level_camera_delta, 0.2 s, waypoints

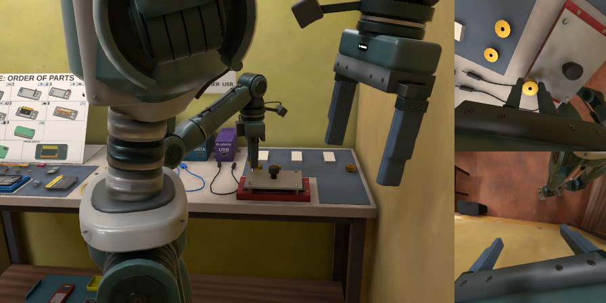R 136 162 456, -17 98 -2, -21 -2 98, 110. L 58 435 1164, 0 100 0, 12 0 -99, 27. Base. Camera 500, -1 33 94, 100 3 0

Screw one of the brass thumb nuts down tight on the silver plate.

R500500500 L500504499500500500496 B500500500
